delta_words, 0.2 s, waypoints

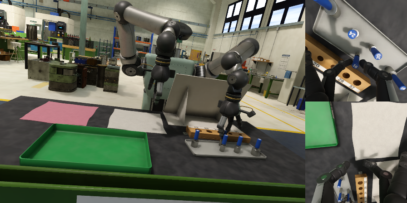R 45 197 783, -1 99 10, -11 -11 99, 30, tips 0 -25 145, 23 103 129, 0 23 147, -23 103 129. L 357 293 753, 4 100 5, -75 6 -66, 15, tips 0 17 145, 23 -103 129, 0 -16 147, -23 -103 129. Base. Camera 1231, 4 26 96, 99 -15 0

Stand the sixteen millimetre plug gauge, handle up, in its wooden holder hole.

R right 0t500500500i500500500m500500500r500500500 L left 1 close 15t500497499i500500500m500505499r500500500 B500500500
